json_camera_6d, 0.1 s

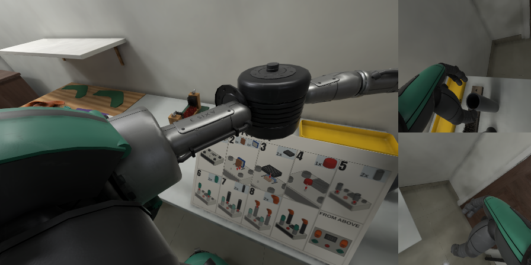R 575 251 92, 9 72 68, 98 -17 6, 68, tips 15 5 124, 23 88 126, 6 88 125, -10 40 66, -21 39 60. L 555 39 339, 8 72 69, -96 23 -13, 63, tips 15 -8 124, 23 -86 125, 6 -86 125, -10 -40 66, -22 -39 60. Base. Head 46 38. Camera 534, -10 -72 -68
{"right": {"position": [0.575, 0.251, 0.092], "rotation": [-0.158, -0.668, 0.727, 0.984, -0.172, 0.056], "gripper": 0.068, "thumb": [0.015, 0.005, 0.124], "index": [0.023, 0.088, 0.126], "middle": [0.006, 0.088, 0.125], "ring": [-0.010, 0.040, 0.066], "little": [-0.021, 0.039, 0.060]}, "left": {"position": [0.555, 0.039, 0.339], "rotation": [0.252, 0.655, -0.712, -0.964, 0.234, -0.126], "gripper": 0.063, "thumb": [0.015, -0.008, 0.124], "index": [0.023, -0.086, 0.125], "middle": [0.006, -0.086, 0.125], "ring": [-0.010, -0.040, 0.066], "little": [-0.022, -0.039, 0.060]}, "base": [0.000, 0.000, 0.000], "head": [0.803, 0.665]}

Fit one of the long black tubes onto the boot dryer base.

{"right": {"position": [0.575, 0.251, 0.092], "rotation": [-0.158, -0.668, 0.727, 0.984, -0.172, 0.057], "gripper": 0.068, "thumb": [0.015, 0.005, 0.124], "index": [0.023, 0.089, 0.126], "middle": [0.006, 0.088, 0.125], "ring": [-0.010, 0.040, 0.066], "little": [-0.021, 0.039, 0.060]}, "left": {"position": [0.557, 0.046, 0.348], "rotation": [0.254, 0.651, -0.715, -0.963, 0.241, -0.122], "gripper": 0.063, "thumb": [0.015, -0.008, 0.124], "index": [0.023, -0.086, 0.125], "middle": [0.006, -0.086, 0.125], "ring": [-0.010, -0.040, 0.065], "little": [-0.021, -0.039, 0.060]}, "base": [0.000, 0.000, 0.000], "head": [0.802, 0.664]}
